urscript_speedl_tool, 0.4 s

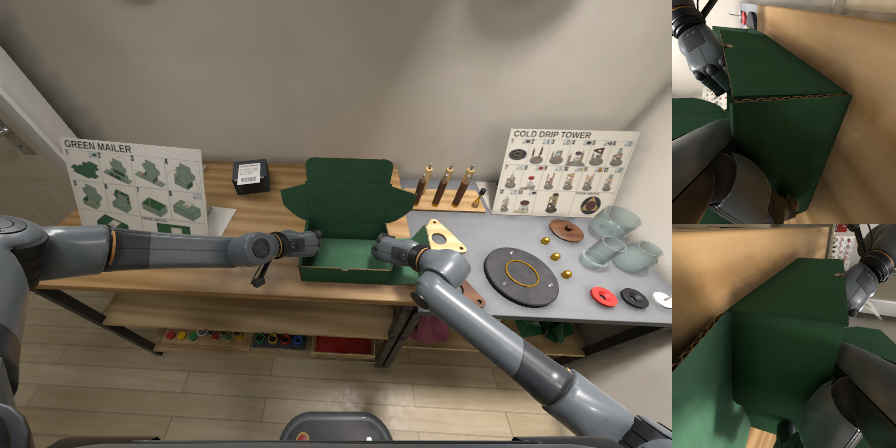R 145 591 443, 6 56 83, -100 -2 9, 0, tips 14 32 108, 24 49 108, 6 45 63, -14 43 56. L -86 600 455, -3 67 74, -100 -5 0, 5, tips 15 -37 123, 24 -58 124, 6 -58 124, -14 -58 121. Base. Head 0 49. Camera 1435, 0 75 66, 100 0 0

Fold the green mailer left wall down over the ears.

speedl(in_tool([-0.102, 0.004, -0.077, -0.01, 0.83, -0.02]), a=5) # right
rq_move(226) # right
set_thumb([0.006, -0.011, -0.001]) # right
set_index([0.004, 0.035, 0.002]) # right
set_middle([0.000, -0.004, 0.024]) # right
set_ring([0.000, -0.007, 0.022]) # right
speedl(in_tool([0.000, 0.000, 0.000, 0.00, 0.00, 0.00]), a=5) # left
rq_move(255) # left
set_thumb([0.000, -0.004, -0.003]) # left
set_index([0.000, 0.002, 0.000]) # left
set_middle([0.000, 0.000, 0.000]) # left
set_ring([0.000, 0.000, 0.000]) # left
set_base([0.000, 0.000, 0.000])
set_head([0.00, 0.00])
